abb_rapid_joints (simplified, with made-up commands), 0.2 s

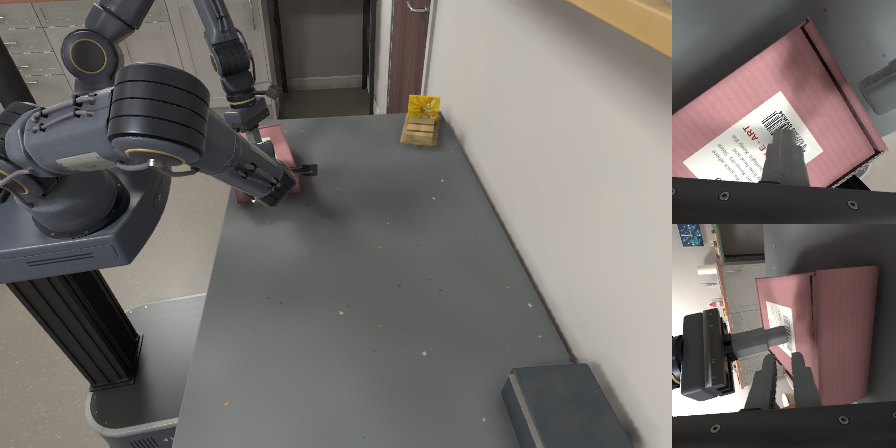R joints 29 59 26 110 40 38 -52, 396 -3 109, -9 92 -37, 4 -37 -93, 14. L joints 9 42 26 123 -67 31 38, 389 83 84, 12 -18 -98, -57 -82 8, 0. Torso joints 576. Base. Camera 431 -832 629, 12 74 -66, 98 -18 -3
T_ROB_R: MoveAbsJ [28.5,58.7,26.1,110.1,39.9,38.1,-52.2], v10, fine, tool0;
T_ROB_R: g_MoveTo 14.1;
T_ROB_L: MoveAbsJ [8.5,42.0,26.4,122.9,-67.2,30.8,38.2], v10, fine, tool0;
T_ROB_L: g_MoveTo 0.0;
Set_torso [576.0];
Set_base [0.0,0.0,0.0];

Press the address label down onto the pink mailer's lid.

T_ROB_R: MoveAbsJ [28.5,58.6,26.1,110.1,39.9,38.1,-52.1], v10, fine, tool0;
T_ROB_L: MoveAbsJ [9.0,41.8,26.8,122.9,-66.5,30.9,37.4], v10, fine, tool0;
T_ROB_L: g_MoveTo 0.4;
Set_torso [575.2];
Set_base [0.1,-0.1,0.0];
